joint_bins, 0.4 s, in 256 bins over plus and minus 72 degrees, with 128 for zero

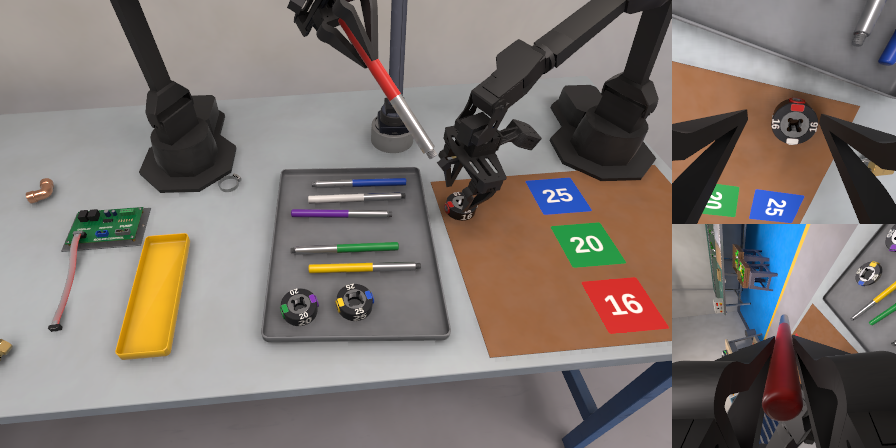R joints 61 -6 80 -21 58 -67, 337 -91 390, 62 49 -62, -45 -43 -79, 15. L joints 62 17 97 2 65 165, 257 96 69, -2 -3 -100, -97 -25 2, 66. Camera 839 -132 647, -67 -1 -75, 2 100 -2

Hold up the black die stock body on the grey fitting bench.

128 128 128 128 128 128 21 131 126 132 128 127 130 255
